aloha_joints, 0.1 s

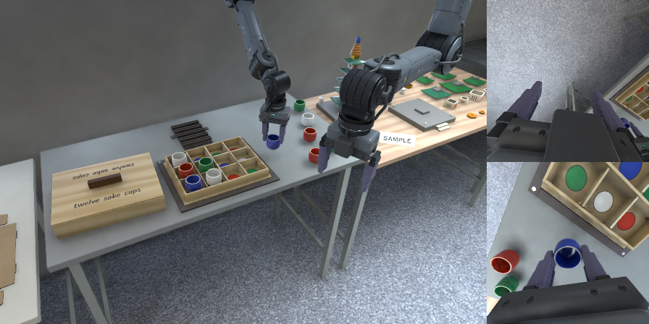R joints -8 34 -60 93 -18 -58 -120, 152 -156 83, 0 0 -100, 34 -94 0, 49. L joints -3 1 -8 101 7 -98 1, 415 207 268, 0 0 -100, 0 -100 0, 94. Torso joints 753. Base. Camera 1028 411 770, -62 -50 -61, -62 78 0
[-0.045, 0.023, -0.142, 1.762, 0.119, -1.715, 0.026, 1.00, -0.131, 0.598, -1.039, 1.626, -0.322, -1.016, -2.086, 0.52, 0.753, 0.000, 0.000, 0.000]

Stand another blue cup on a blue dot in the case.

[-0.044, 0.023, -0.143, 1.761, 0.119, -1.715, 0.027, 1.00, -0.163, 0.638, -0.920, 1.730, -0.478, -1.065, -2.021, 0.42, 0.753, 0.000, 0.000, 0.000]
